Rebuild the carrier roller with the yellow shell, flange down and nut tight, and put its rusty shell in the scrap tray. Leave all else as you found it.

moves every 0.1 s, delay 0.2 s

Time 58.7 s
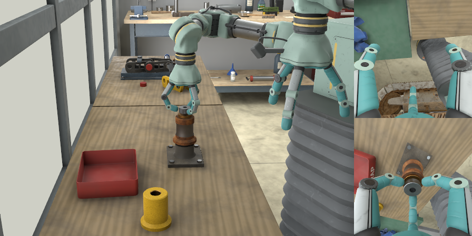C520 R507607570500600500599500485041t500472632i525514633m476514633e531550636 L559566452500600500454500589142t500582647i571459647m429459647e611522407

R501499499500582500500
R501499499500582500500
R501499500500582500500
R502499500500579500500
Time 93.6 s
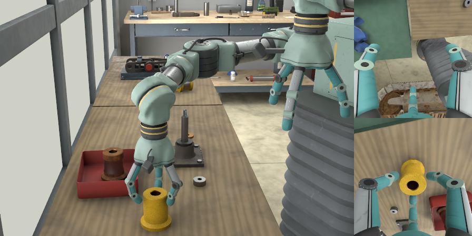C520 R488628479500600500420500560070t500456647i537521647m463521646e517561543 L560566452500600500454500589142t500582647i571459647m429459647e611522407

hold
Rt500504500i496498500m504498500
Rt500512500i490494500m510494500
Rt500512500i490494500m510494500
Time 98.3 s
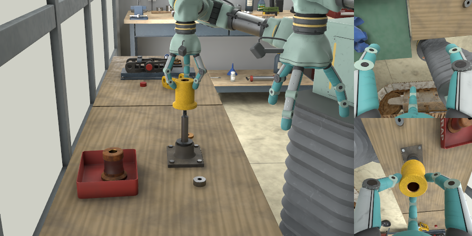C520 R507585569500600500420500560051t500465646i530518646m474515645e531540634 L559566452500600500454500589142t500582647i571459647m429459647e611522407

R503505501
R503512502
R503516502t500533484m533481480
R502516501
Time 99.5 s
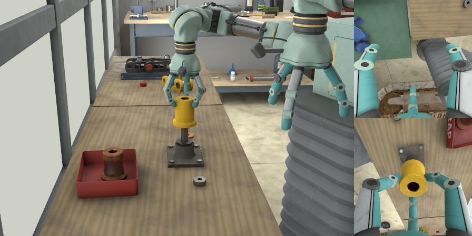C520 R507601570500600500420500560051t500465646i531517646m474515645e532547636 L559566452500600500454500589142t500582647i571459647m429459647e611522407

R503519499
R502512499
hold
Ri461473473m532481481
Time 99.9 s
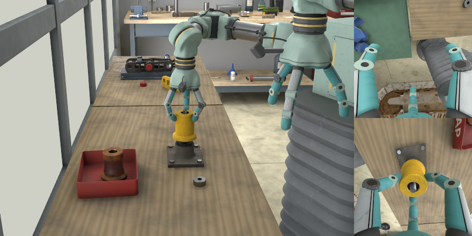C520 R507612570500600500420500560051t500465646i531517646m474515645e532552636 L559566452500600500454500589142t500582647i571459647m429459647e611522407

hold
hold
hold
R502500500t500529489i463476477m530482483
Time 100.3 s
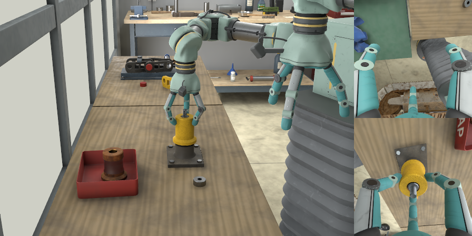C520 R507614570500600500420500560051t500465646i531517646m474515645e532553636 L559566452500600500454500589142t500582647i571459647m429459647e611522407

Rt500516496i474482489m515491495
Rt500493505i502499504m491505506
Rt500464503i527515504m470518505
Rt500459501i536520501m464522502
Rt500465496i532519497m469519497
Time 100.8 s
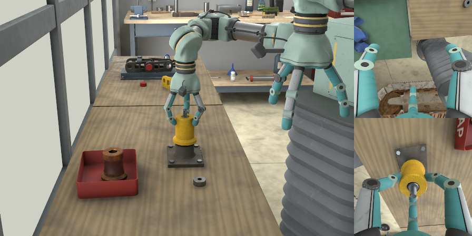C520 R507614570500600500420500560053t500464647i531518647m472515647e532553636 L560566452500600500454500589142t500582647i571459647m429459647e611522407

Rt500483496i520513495m479512495
Rt500495499
Rt500497499
hold
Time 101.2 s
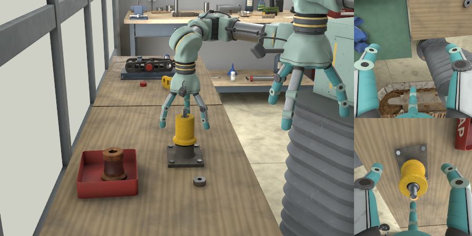C520 R507614570500600500420500560138t500421647i566538648m435538648e532553636 L559566452500600500454500589142t500582647i571459647m429459647e611522407

R502493500t500510500i493496500m507496500
R501483500t500514500i490494500m511494500
R501469500i490494500m510494500
R501454501t500507499i491494499m509495499e500480498
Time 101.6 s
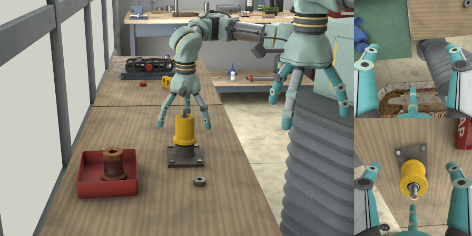C520 R507614570500600500420500560142t500421647i569540647m431540647e532553636 L560566452500600500454500589142t500582647i571459647m429459647e611522407

R502449508t500504500i490494500m510494500
R504455523t500504500i490494500m510494500
R506469542t500505500i489494500m511494500
R507483561t500507500i490494500m510494500
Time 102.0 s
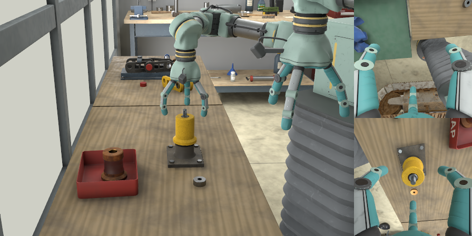C520 R507603571500600500420500560113t500435647i555532647m445532646e532548637 L559566452500600500454500589142t500582647i571459647m429459647e611522407

R507495573t500508500i490494500m510494500
R507506578t500509500i490494497m510494496
R507520574t500509500i490494493m510494492
R507536563t500509500i490494490m511494488
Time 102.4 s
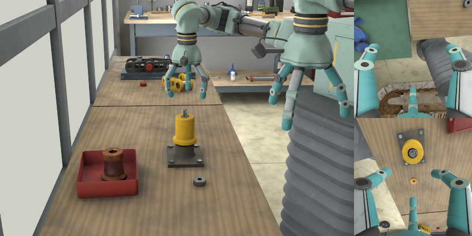C520 R508595587500600500420500560089t500442647i543525647m457525647e543549647 L560566452500600500454500589142t500582647i571459647m429459647e611522407

R506551548t500509499i495497493m505497494
R504561531t500512492i496498494m504498494
R503567517t500512489i497498495e515513506
R502568508t500511488m502499497
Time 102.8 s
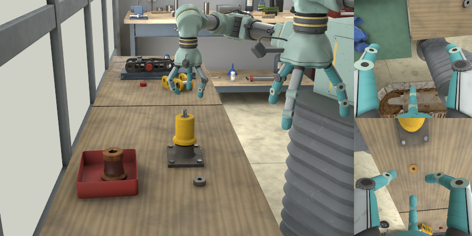C520 R510605608500600500420500560062t500453647i531518638m470517636e559557658 L560566453500600500454500589142t500582647i571459647m429459647e611522407

R502562502t500510496i492496496m507496496
R502551501t500498502i500500499m500500499
R502536500t500499500i501501500
Rt500502497i498499499m502499499
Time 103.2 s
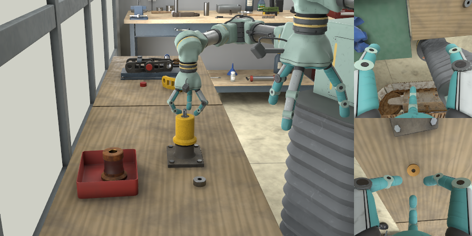C520 R511626613501600500420500560046t500468635i527515632m473516632e562560660 L559566452500600500454500589142t500582647i571459647m429459647e611523407

Rt500501497i501501501m499501501
R502501499
Rt500499499
hold
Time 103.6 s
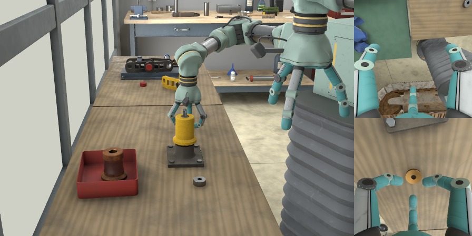C520 R511636613500600500420500560044t500469634i525515632m475515632e561560659 L559566452500600500454500589142t500582647i571459647m429459647e611523407

R501499500i501500500m499500500
R500506500
R500515500
R500523500
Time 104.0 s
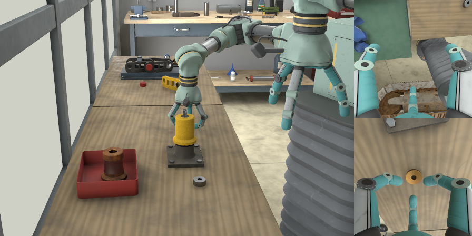C520 R511636613500600500420500560047t500468633i527516633m473516633e561560659 L560566452500600500454500589142t500582647i571459647m429459647e611523407

R500525500
R501523500
R501518499
hold
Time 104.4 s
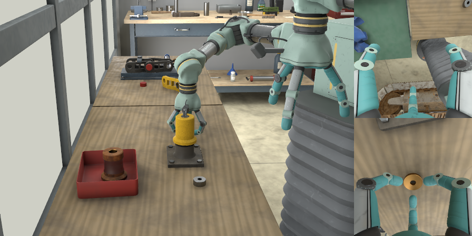C520 R510643613500600500420500560048t500468633i528516633m472516633e559560658 L559566452500600500454500589142t500582647i571459647m429459647e611523407

hold
R502501500
hold
hold
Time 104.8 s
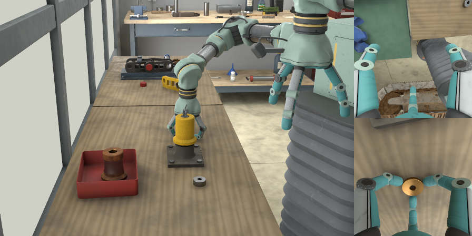C520 R510647613500600500420500560047t500468632i527516632m472516632e557560658 L560566452500600500454500589142t500582647i571459647m429459647e611523407

Rt500504500i496498500m504498500
hold
hold
Rt500505501i497498501m504498501
Rt500503499i497498499m503498499
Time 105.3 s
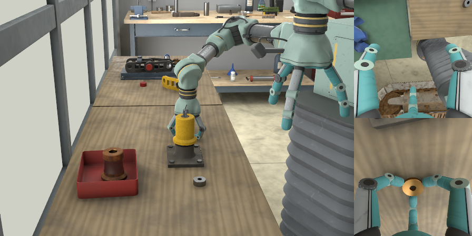C520 R510647613500600500420500560041t500471632i524514632m475515632e557560658 L560566452500600500454500589142t500582647i571459647m429459647e611523407

Rt500511495i486492492m514492492
Rt500518489i477486483m523486483
Rt500521488i474485480m526485480
Rt500520488m524485481
Ri475486482m523486483
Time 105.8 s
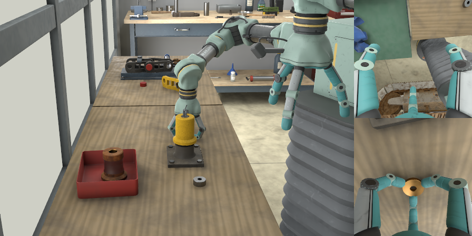C520 R510647612500600500420500560037t500474631i523513631m478514631e557560657 L560566452500600500454500589142t500582647i571459647m429459647e611523407

Rt500519489i476487483m522486484
Rt500518489i477487484m521487485
Rt500517490i478488485m520487486
Ri479488486m519487487
R501499500t500516491i480489487m518488488
R501489500
R501475500
R501452500i480489488m518489489
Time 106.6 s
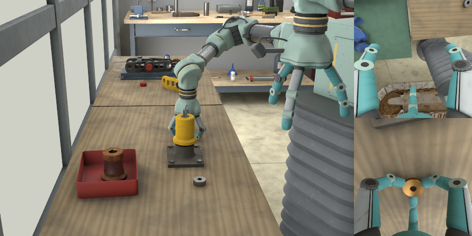C520 R511647612500600500420500560036t500474632i523513631m478513631e557560657 L560566452500600500454500589142t500582647i571459647m429459647e611523407

R501431499t500515491i481490488m517489489
R502417494i482490489
R501411487t500514492m516489490
R500416470
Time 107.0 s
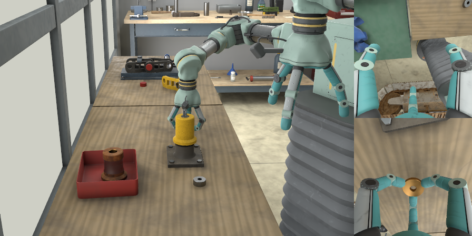C520 R510636613500600500420500560036t500474632i523513631m478513631e561560659 L559566453500600500454500589142t500582647i571459647m429459647e611523407

R498425453i482491490
R497443434
R496460421e441473457
R496478418e441473451
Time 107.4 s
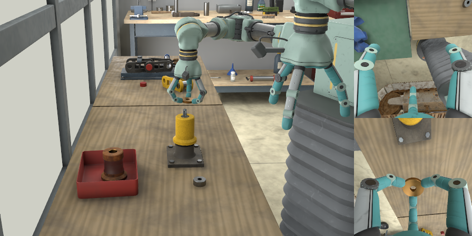C520 R510610606500600500420500560036t500474632i523513631m477513631e557557658 L560566452500600500454500589142t500582647i571459647m429459647e611523407

R497490421i483491490m516490490e446476449
R499502438
R500511455t500513492
R501511475
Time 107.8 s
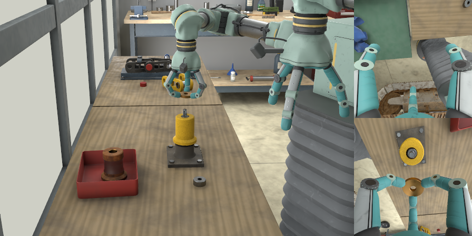C520 R508600581500600501420500560036t500474632i523513631m477513631e539549644 L559566452500600500454500589142t500582647i571459647m429459647e611522407

R501507488
hold
hold
hold
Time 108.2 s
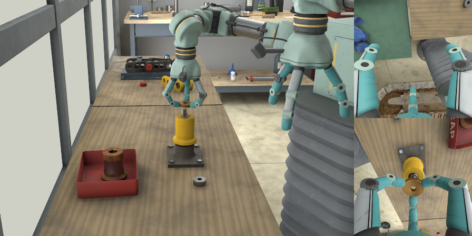C520 R507604570500600501420500560036t500474632i523513631m477513631e532547636 L559566452500600500454500589142t500582647i571459647m429459647e611522407

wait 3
R501498500
R500498500
hold
hold
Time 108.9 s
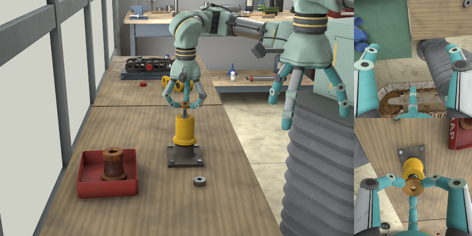C520 R507604569500600500420500560036t500474632i523513631m477513631e532548635 L559566452500600500454500589142t500582647i571459647m429459647e611522407

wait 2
R502502499
R502506499
R502509499
R502509499
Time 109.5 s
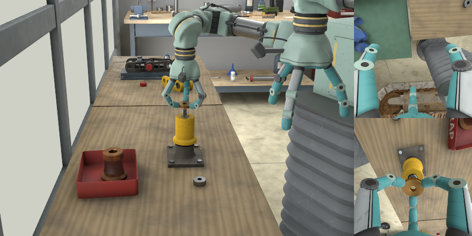C520 R507604569500600500420500560036t500474632i523513631m477513631e531548635 L559566452500600500454500589142t500582647i571459647m429459647e611522407

R502510500
R502511500
R502512500
R502512500
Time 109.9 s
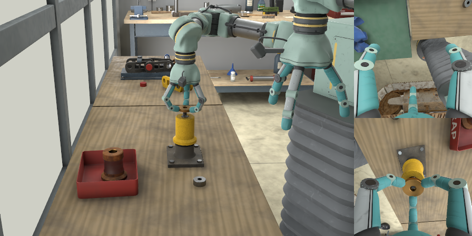C520 R507607569500600500420500560036t500474632i523513631m477513631e531549635 L559566452500600500454500589142t500582647i571459647m429459647e611522407

hold
hold
hold
hold
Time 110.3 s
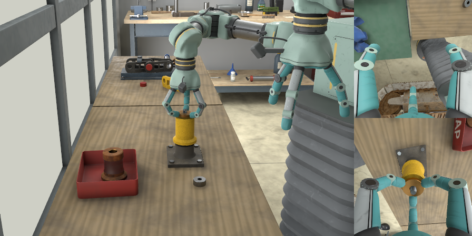C520 R507612569500600500420500560036t500474632i523513631m477513631e531551635 L559566452500600500454500589142t500582647i571459647m429459647e611522407

R501500499t500507496i491495496m509495496
Rt500500499i499500500m501500500
Rt500498500i501501500m499500500
Rt500497500i502501500m498501500
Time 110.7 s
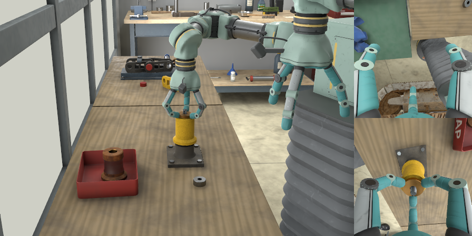C520 R507612569500600500420500560037t500474632i523513631m477514632e531551635 L560566452500600500454500589142t500582647i571459647m429459647e611522407

hold
R502499500
R502493500t500499500i501501500
R502483500m499501500
R502471497
R503461491
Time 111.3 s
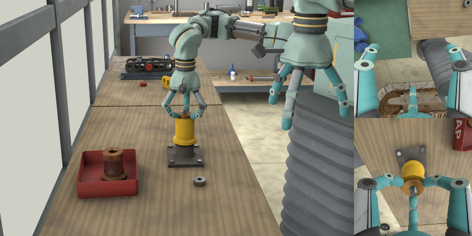C520 R507612569500600500420500560042t500471632i525515631m475515632e531551635 L559566452500600500454500589142t500582647i571459647m429459647e611522407

R507463476t500499501i501500501m499500501
R511474457
R515488440
R518499428
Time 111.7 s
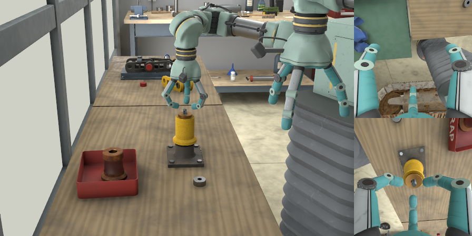C520 R507602567500600500420500560044t500470632i526515632m474515632e530547634 L560566453500600500454500589142t500582647i571459647m429459647e611522407

R519510424
R519523426
R517538436
R514552450
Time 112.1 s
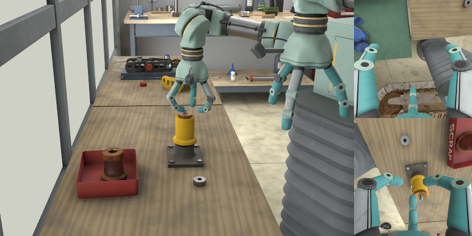C520 R512600547500600501420500560045t500469632i526515632m473515632e520544616 L559566452500600500454500589142t500582647i571459647m429459647e611522407

R510561466
R507566480
R504562490
R503552497
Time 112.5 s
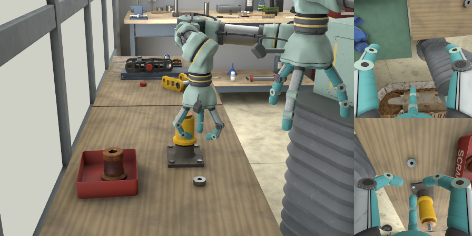C520 R516615529500600501420500560045t500469632i526515632m473515632e513552599 L560566452500600500454500589142t500582647i571459647m429459647e611522407

R502535499
R502519500
R501507500
hold
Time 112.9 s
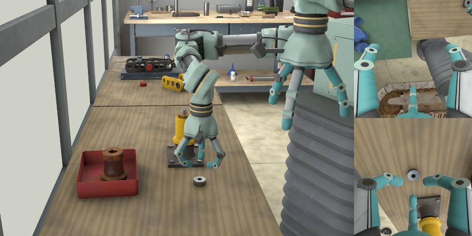C520 R517633526500600501420500560045t500469632i526515632m473515632e513563595 L560566452500600500454500589142t500582647i571459647m429459647e611522407

hold
hold
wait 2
R501508501
R500517501
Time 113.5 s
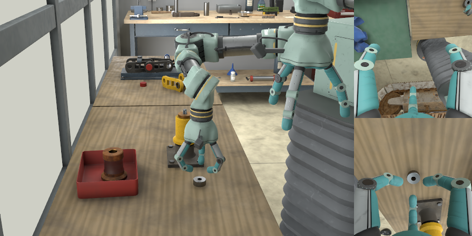C520 R517635526500600500420500560045t500469632i526515632m473515632e513564595 L560566452500600500454500589142t500582647i571459647m429459647e611522407

R500525502
R500526501
R501523501
R501518501
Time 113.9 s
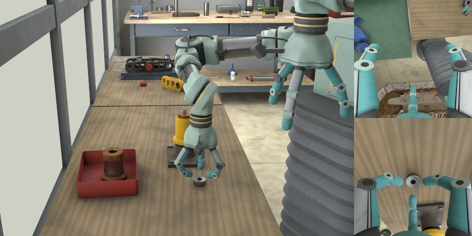C520 R516640526500600500420500560045t500469632i526515632m473515632e513567595 L560566452500600500454500589142t500582647i571459647m429459647e611522407

hold
hold
R501501500
hold
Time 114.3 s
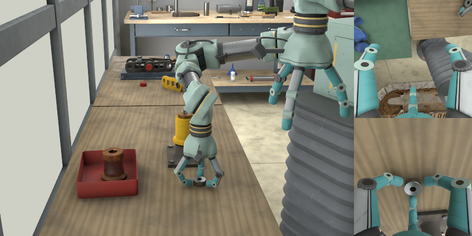C520 R516646526500600500420500560045t500469632i526515632m473515632e513571595 L560566452500600500454500589142t500582647i571459647m429459647e611522407

hold
hold
Rt500507500i493496500m507496500
Rt500510500i490494500m510495500
Rt500506500m506497500
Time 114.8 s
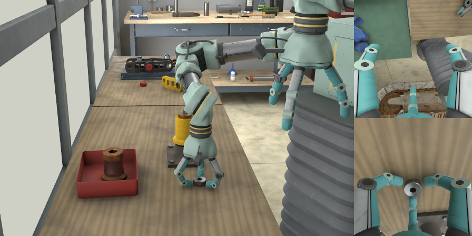C520 R516646526500600500420500560045t500469632i526515632m474515632e513571595 L560566452500600500454500589142t500582647i571459647m429459647e611522407

Rt500501500i496497500m504498500
Rt500506496i490494493m510494493
Rt500514490i481489484m520488484
Rt500520486i474485476m526485476
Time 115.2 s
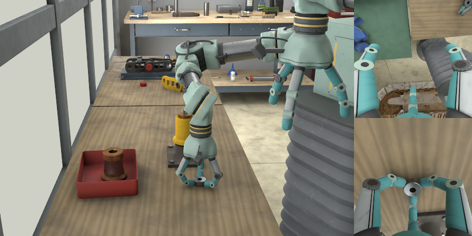C520 R516646526500600500420500560032t500475633i520511633m479512633e513571595 L560566452500600500454500589142t500582647i571459647m429459647e611522407

Ri475486478m525486478
Rt500516490i479487483m523488483
Rt500513492i483489487m520490486
hold
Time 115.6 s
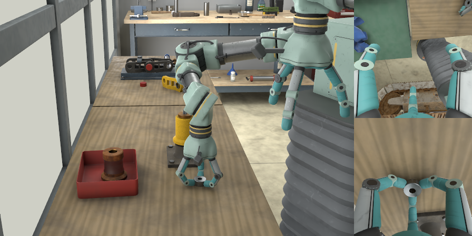C520 R516646526500600500420500560029t500477632i518512632m480511632e513571595 L560566452500600500454500589142t500582647i571459647m429459647e611522407

Rm519490487
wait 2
R501485500
R501471500500499500500t500512493i484489488m519491487
R501448500500491500500
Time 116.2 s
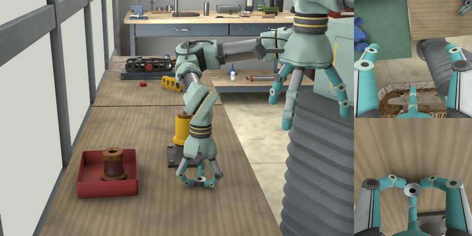C520 R516646526500600500420500560029t500477632i519511632m480511632e513571595 L560566452500600500454500589142t500582647i571459647m429459647e611522407

R501431502500483500500
R500418507500475500500t500514491i481488485m521489485
R498413516500472500500t500516490i479486483m523488483
R495419533500471500500t500518488i477485480m525487480
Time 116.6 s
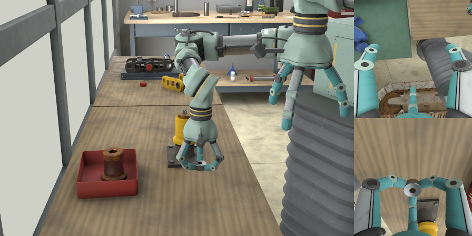C520 R516631526500600500414500551029t500477632i519511632m480511632e513563596 L560566452500600500454500589142t500582647i571459647m429459647e611522407

R491429550500471500500
R487447567500470500500i478485481
R484464578500470500500
R483481581501470500500
